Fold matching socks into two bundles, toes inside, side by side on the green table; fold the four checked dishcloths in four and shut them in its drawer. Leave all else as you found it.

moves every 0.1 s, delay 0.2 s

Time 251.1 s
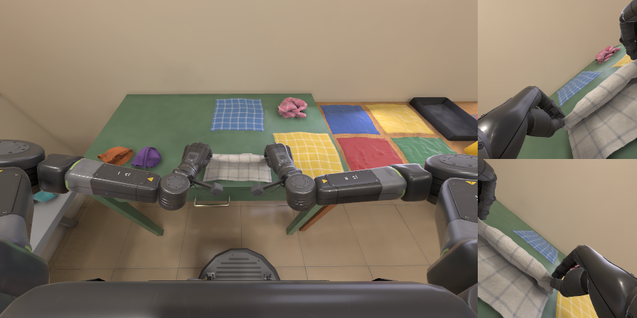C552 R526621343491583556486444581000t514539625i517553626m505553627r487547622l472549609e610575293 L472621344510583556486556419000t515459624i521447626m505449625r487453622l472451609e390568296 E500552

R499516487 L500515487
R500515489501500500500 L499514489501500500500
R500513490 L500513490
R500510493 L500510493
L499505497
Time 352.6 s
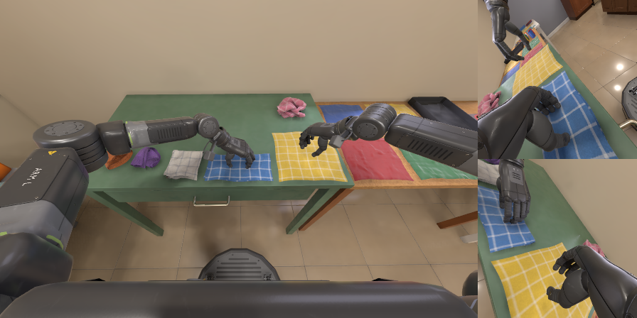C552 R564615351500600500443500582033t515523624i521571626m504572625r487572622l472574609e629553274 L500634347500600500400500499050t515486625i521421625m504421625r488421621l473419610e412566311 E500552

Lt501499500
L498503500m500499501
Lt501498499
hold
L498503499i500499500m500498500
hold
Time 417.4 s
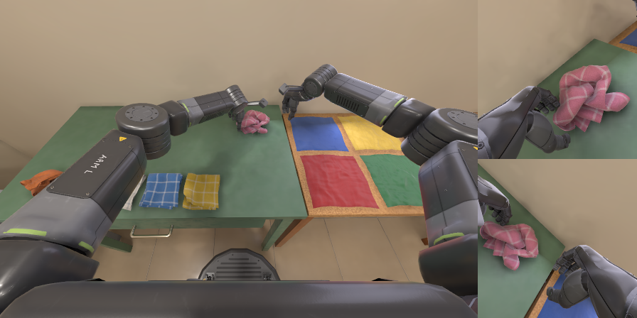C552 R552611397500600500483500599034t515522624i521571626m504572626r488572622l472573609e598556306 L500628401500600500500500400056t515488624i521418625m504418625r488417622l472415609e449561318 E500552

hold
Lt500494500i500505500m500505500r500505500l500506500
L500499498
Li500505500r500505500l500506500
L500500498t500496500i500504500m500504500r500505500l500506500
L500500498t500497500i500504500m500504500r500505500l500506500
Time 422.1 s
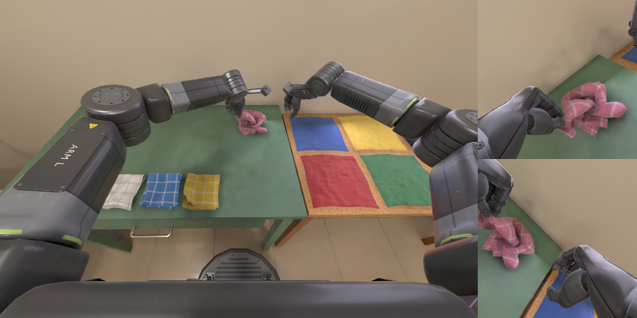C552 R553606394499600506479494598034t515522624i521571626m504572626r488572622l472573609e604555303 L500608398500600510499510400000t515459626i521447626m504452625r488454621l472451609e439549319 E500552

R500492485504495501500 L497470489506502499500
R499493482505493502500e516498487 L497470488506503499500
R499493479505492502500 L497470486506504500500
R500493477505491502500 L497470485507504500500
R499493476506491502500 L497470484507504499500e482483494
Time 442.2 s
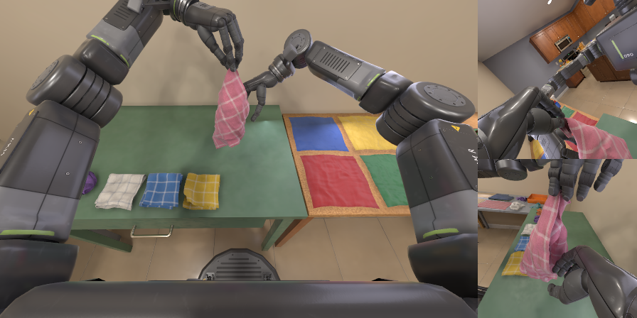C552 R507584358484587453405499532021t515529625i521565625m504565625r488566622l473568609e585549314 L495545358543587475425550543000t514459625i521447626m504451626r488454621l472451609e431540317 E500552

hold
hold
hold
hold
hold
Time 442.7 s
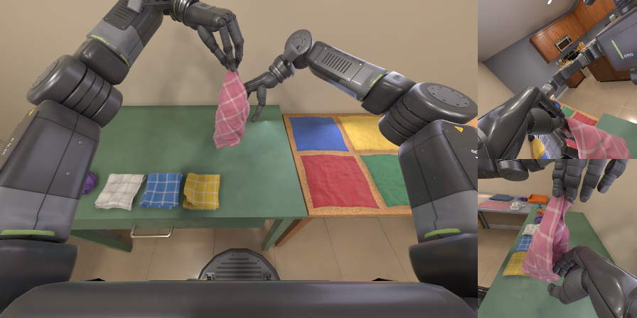C552 R507584358484587453405499532021t515529625i521565625m504565625r488566622l473568609e585549314 L495545358543587475425550543000t514459625i521447626m504451626r488454621l472451609e431540317 E500552

hold
R500500498t500506500i500495500m500495500r500495500l500496500
R499500497
R499501497499500499500t500506500i500494500m500495500r500494500l500496500
R498500497t500506500i500494500m500495500r500494500l500496500
R498500497t500506500i500494500m500495500r500494500l500496500
R498500496t500506500i500494500m500495500r500494500l500496500
R499500497t500506500i500494500m500495500r500494500l500496500
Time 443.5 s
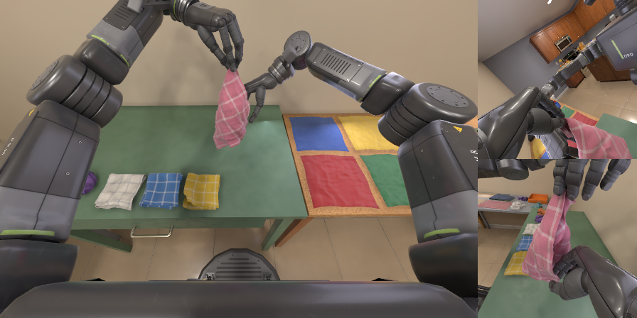C552 R507584357485587452405500532004t515538625i521556626m504557626r488557622l473561609e585549314 L495545358543587475425550543000t514459625i521447626m504451626r488454621l472451609e431540317 E500552

Rt500507499i500494499m500495499r500494500l500496500
Ri500492498m500494499r500494500l500495500
Rt500503498i500494498m500493499l500495500
Ri500496499l500495500
Rt501516495i499491497m501496498l500495500
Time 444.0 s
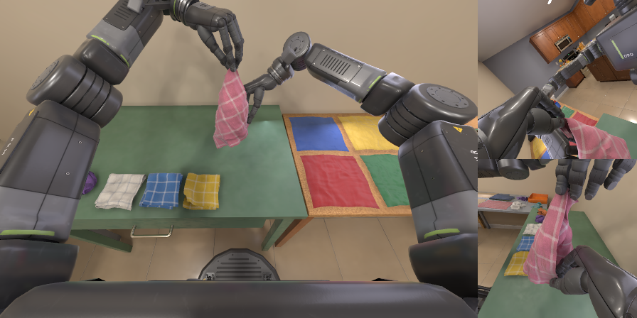C552 R506585357485587452405500532000t515539626i522553627m504553626r488549622l472555609e585549314 L495545358543587475425550543000t514459625i521447626m504451626r488454621l472451609e431540317 E500552

Rt502529490i498487495m501495496
Rt504537484i498482492m501492495
Ri498482492
Rt504535484
hold
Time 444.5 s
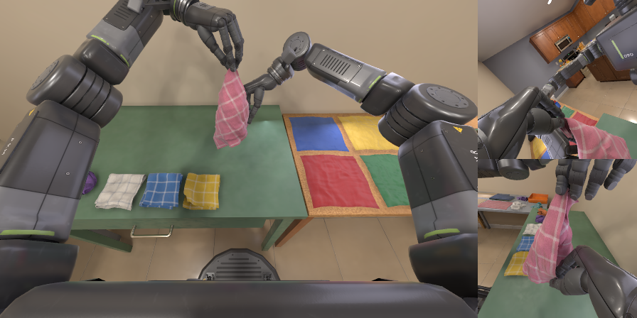C552 R506585357485587452405500532000t514540626i520552626m504552626r488547622l472549609e585549314 L495545358543587475425550543000t514459625i521447626m504451626r488454621l472451609e431540317 E500552

hold
Ri499480491
hold
hold
hold
hold
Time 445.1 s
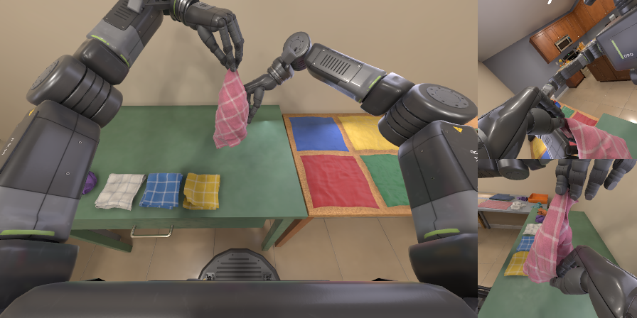C552 R506585357485587452405500532000t515540625i521553626m504552627r488547622l472549609e585549314 L495545358543587475425550543000t514459625i521447626m504451626r488454621l472451609e431540317 E500552

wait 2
R503497499500502500500 L498499498499497500500
R506496500501504501500 L496499498499493501500
R507495500501506502500 L494500498499490502500
R507495500501507502500 L494500498499489502500
R508495500501507501500 L494501498498488502500
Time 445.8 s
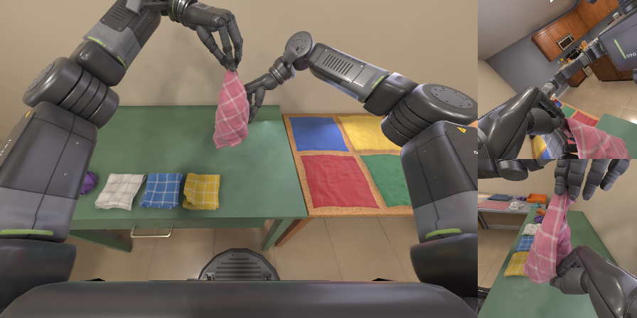C552 R508584357482587454406499535000t515541625i521553626m504552627r488547622l472549609e588549312 L494545358543587476422549538000t514459625i521447626m504451626r488454621l472451609e425541316 E500552

R509494500502507501500 L495501498498488502500
R509493500502508502500 L495501499498488503500
R510493500502509502500 L494501499498487503500
R510493500501509501500 L494501499498486502500
R510492500501509501500 L494502499497486502500
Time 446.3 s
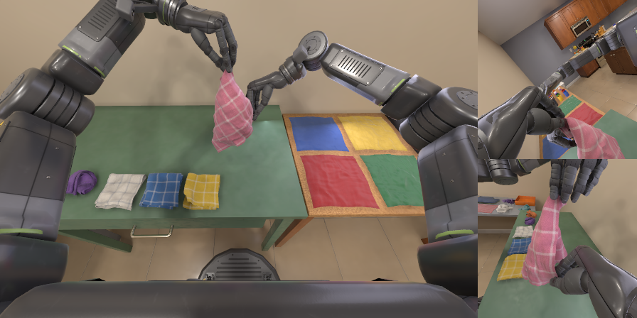C552 R512581358473587460413495549000t515541625i521553626m504552626r488547622l472549609e597548308 L492546358543589484413546517000t514459625i521447626m504451625r488454621l472451609e414543313 E500552

R510492500502509501500e515494490 L494502500497486502500e480498490
R510492500502509502500e515493490 L494503500497485502500
R510491499502509502500 L494503500497484502500
R510491499502510501500 L494504500496484502500
R509489500502510501500 L495502500496484501500
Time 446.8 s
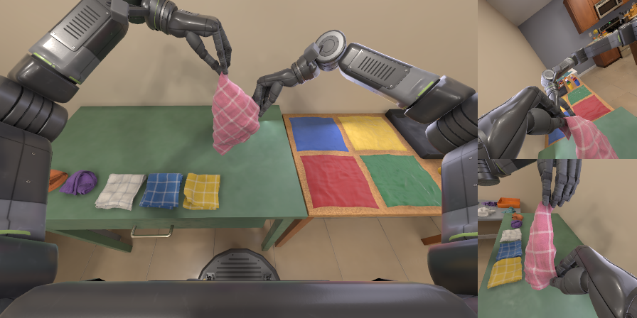C552 R517578359465587466421492560000t515540626i521553626m504552626r488547622l472549609e605545303 L489547359544589490410543494000t514459625i521447626m504451625r488454621l472451609e403544307 E500552

R509489500502510501500 L496504500496484501500
R509489499502510501500 L496505500496484501500
R509489499503511501500 L495505500496484501500e484491488
R508489499503511501500 L496505500496483500500e486491489
R507488500503510501500 L497505499496483500500e488491489
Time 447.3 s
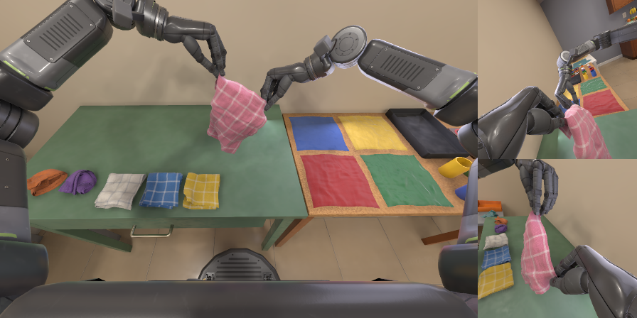C552 R521573360459588476433488573000t515540625i521552626m505552626r488547622l472549609e612542297 L487550360544590495415540466000t514458625i521447626m504451625r488454621l472451609e394541301 E500552

R507488500502510501500 L497506499495484500500
R506488500502510501500 L497506500495484500500
R506487499503510501500 L498507501496484500500
R505487499503510500500 L499507500496484500500
R505487499502510500500 L499507500496484499500
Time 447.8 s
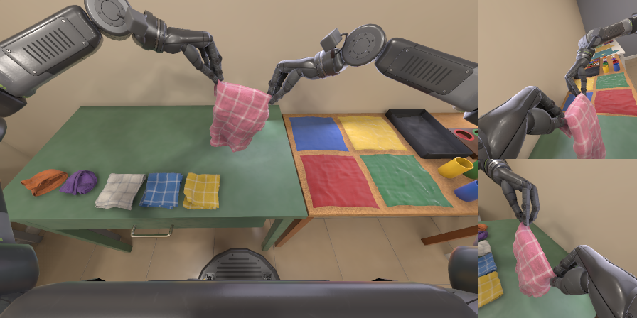C552 R525567361453588489449483584000t515541625i521553626m505552626r488547622l472549609e616538291 L485554361544590501430535438000t515458625i521447627m504452625r488454621l472451609e389538296 E500552

R505488500502509500500 L499505500496484498500
R504490500502509500500 L499504500496485498500
R503491500503509500500 L500503500496486499500
R503492499502509500500 L500502500497486499500e501487497
R503493499502508500500 L500501500497486498500
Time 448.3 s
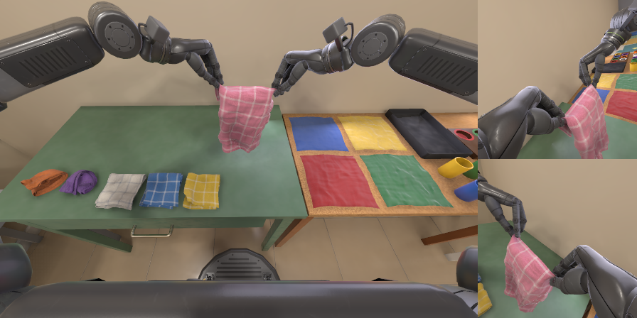C552 R527562362453588500462480590000t515541625i521553626m505552626r488547622l472549609e618533288 L485557362545589506448532421000t515458625i521446627m504452625r488454621l472451609e387533294 E500552

R503494499502508500500m500491495 L500500499497487498500
R502494499502507500500e501492496 L501500499497488498500
R501495499502507500500 L501500500498488498500
R500496499502507500500 L501500500498489498500
R500497499502506500500 L501500499497490499500
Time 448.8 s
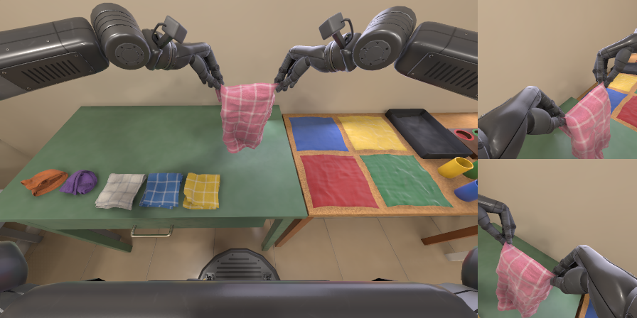C552 R528560362453588509475477594000t515542625i521553626m504550625r488547622l472549609e619530286 L485558362546588512469529409000t515457625i521446627m504452625r488454621l472451609e388529293 E500552

R501496499502505500500 L501499499498491499500
R501497499501503500500 L500499499499494499500
hold
hold
hold
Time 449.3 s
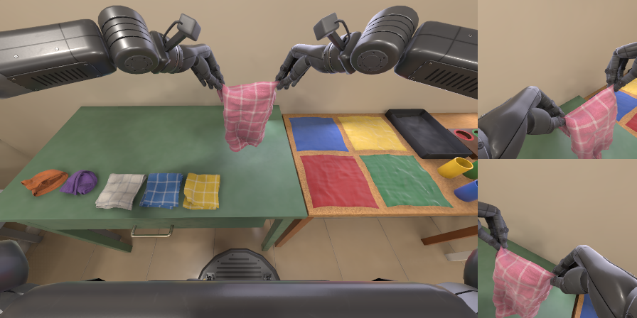C552 R528559363454587515483474595000t515542625i521553626m504549625r488547622l472549609e619529286 L486559363546587516483527405000t515457625i521446627m504452625r488454621l472451609e389528294 E500552

hold
hold
hold
hold
hold
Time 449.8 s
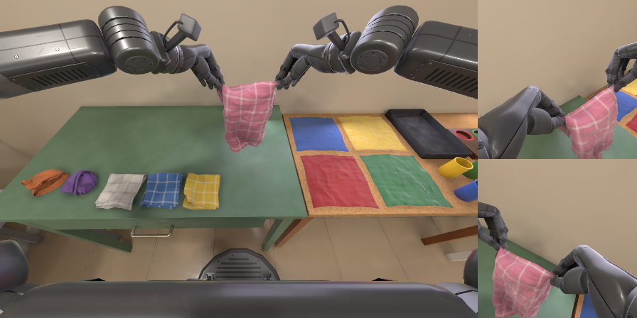C552 R528559363454588515483474595000t515542625i521553626m504549625r488547622l472549609e619529286 L486559363546587516483526405000t515457625i521446627m504452625r488454621l472451609e389528294 E500552

hold
hold
hold
hold
hold
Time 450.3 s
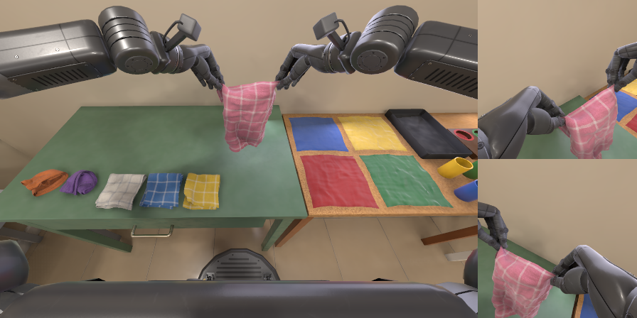C552 R528559363454588515483474595000t515542625i521553626m504549625r488547622l472549609e619529286 L486559363546587516483526405000t515457625i521446627m504452625r488454621l472451609e389528294 E500552

hold
hold
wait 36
R500499506 L500499506
R501499513 L501499513e507497505
R501499518500501500500 L501500518
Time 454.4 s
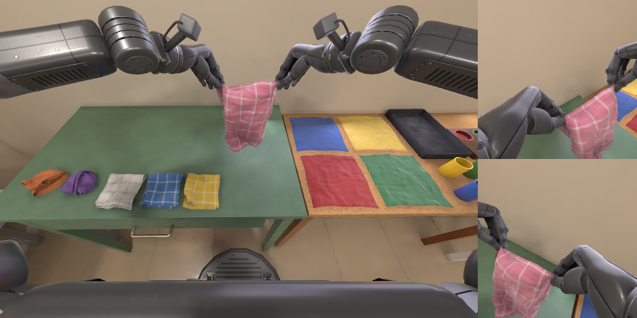C552 R528559363454588515483474595000t515542625i521553626m504549625r488547622l472549609e619529286 L486559363546587516483526405000t515457625i521446627m504451625r488454621l472451609e390528295 E500552

R501499519 L500499519
R501499519 L500499519
R501499519e492499509 L500499519
R501499520e490497510 L501499521
R501499521 L501499522500500500500
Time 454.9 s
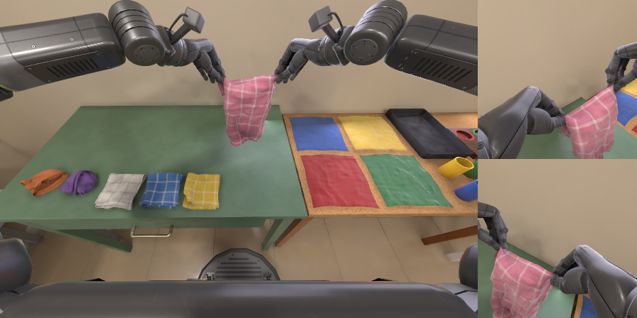C552 R529559372454588516484475595000t515542625i521553626m504549625r488547622l472549609e615529291 L486559372546587516483526405000t515457625i521446627m504451625r488454621l472451609e394528298 E500552

R501500523 L501500523
R501500524 L501500524
R501500524 L500500524
R501499524 L500500524
R500500525 L500500525e517502511
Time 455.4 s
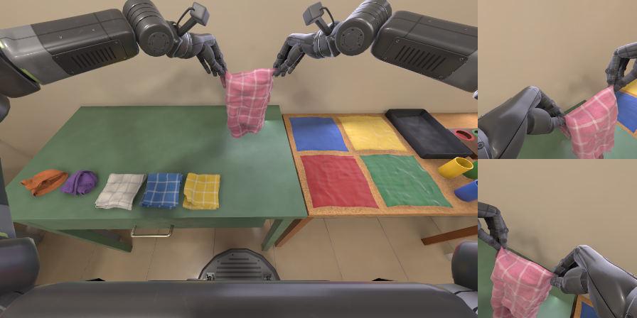C552 R529559384454588515484475595000t515542625i521553626m504549625r488547622l472549609e609530297 L487559385546588515482526405000t515457625i521446627m504451625r488454621l472451609e401530303 E500552

R500501526 L500500526
R501501527 L500501528
R501501529e479506516 L500502529
R500504532501501500500e476507516 L500504531
R500506532502501500500e473510519 L500506532
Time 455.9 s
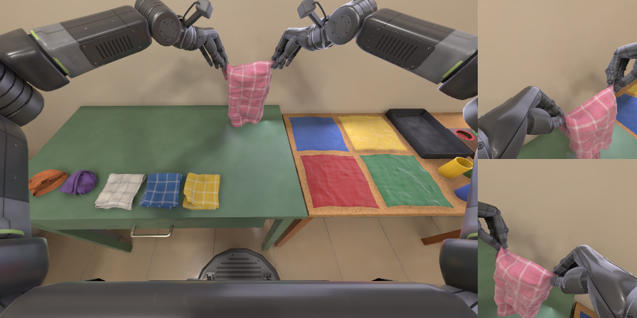C552 R530560398454588515484475595000t515542625i521553626m504549625r488547622l472549609e600533304 L487560399546588515482526405000t515457625i521446627m504451625r488454621l472451609e410532309 E500552

R500509526502500500500e477511515 L499509527502499500500
R500511517502500500500e484512511 L499511517
R500514501e500510501 L499514501502500500500
R500519486502501500500e515508493 L500519486502500500500
R500520477e521503489 L499521477
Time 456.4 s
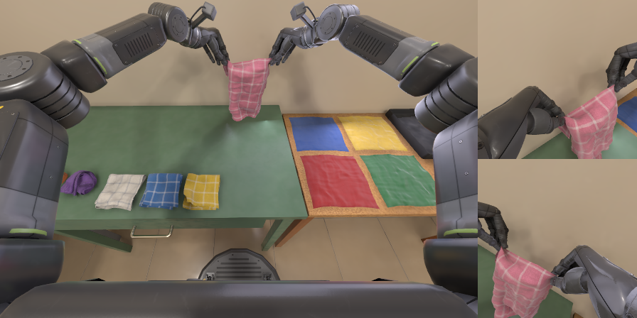C553 R530565411454587517484473595000t515542625i521553626m504549625r488547622l472549609e592538309 L488565411546587517483527405000t515457625i521446627m504451625r488454621l472451609e418538313 E500552

R500522474502500501500e521504489 L499523474501500499500
R500523474e519503489 L499523474501500499500
R500523476 L499524475
R499521476 L499521476
R499522475 L499522475500500500500
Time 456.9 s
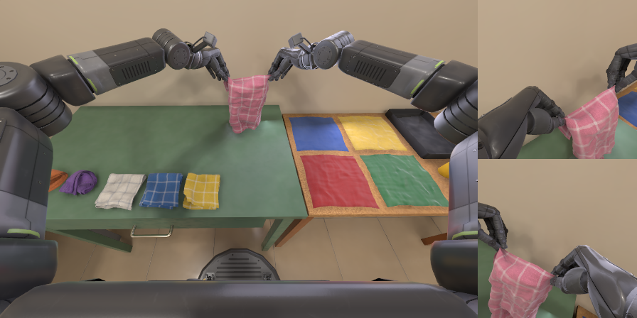C552 R530577401454586520484470594000t515542625i521553626m504549625r488547622l472549609e602539304 L487577401546587519483530406000t515457625i521446627m504451625r488454621l472451609e408539310 E500552

R500521475501500500500 L500521475
R500520476 L500520476501500500500
R499521476 L499521476
R499521476 L499521476
R500521476 L499521477
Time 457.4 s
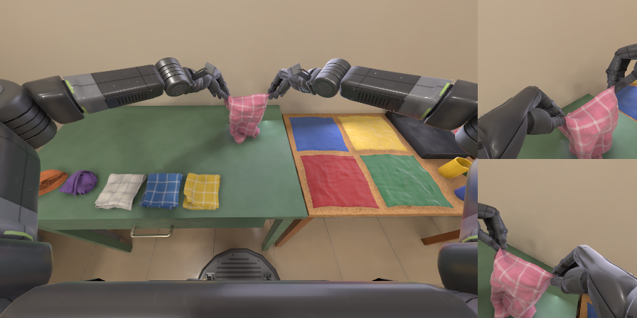C552 R530588389454586521485469594000t515542625i521553626m504549625r488547622l472549609e610544299 L487588390546586520483531406000t515457625i521446627m504451625r488454621l472451609e400546306 E500552

R500522477 L500522478
R500521478501500500500 L500522478501500500500e491517493
R500521478 L499521478
R499521478 L499521478
R500520479 L500520479
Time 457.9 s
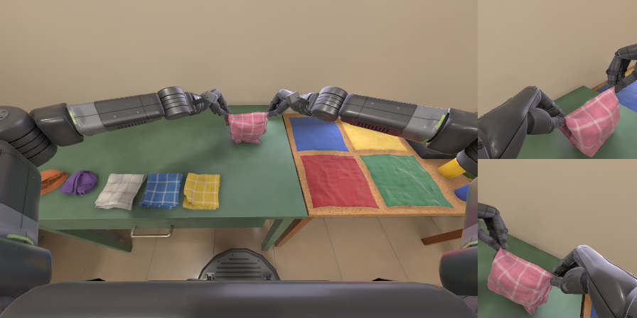C552 R530599378454586521485468594000t515542625i521553626m504549625r488547622l472549609e615554293 L487599379546586521483532407000t515457625i521446627m504451625r488454621l472451609e395555302 E500552

R500520480 L500520480
R500520480501500500500 L500520480
R499519480 L499519480501500500500
R499518480 L499518480
R500517481501499501500 L500518480
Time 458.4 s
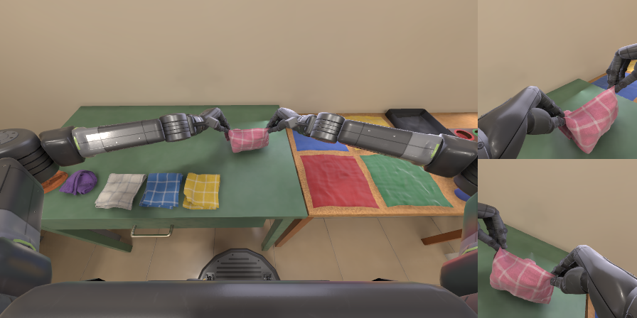C552 R530610368454586522485468593000t515542625i521553626m504549625r488547622l472549609e618563288 L487610369546586521483532407000t514457625i521446627m504451625r488454621l472451609e391565298 E500552

R500518481e504512490 L499517481501500500500
R500516482 L499517482
R500515482 L500516483
R500515483501500500500 L500516483
R500515484 L500514484501500499500
